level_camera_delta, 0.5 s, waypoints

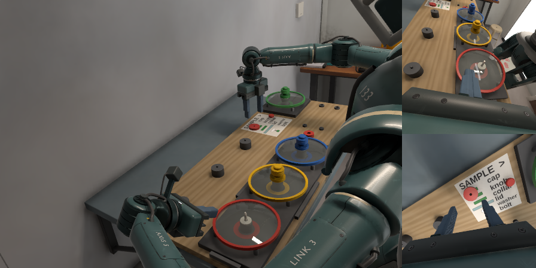R 136 535 1108, 0 100 -1, 79 0 61, 55. L -37 520 572, 62 54 56, 67 0 -74, 0. Base. Camera 1478, -6 48 88, 99 12 0

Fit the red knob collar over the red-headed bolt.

R500561511500500501500 B500500500
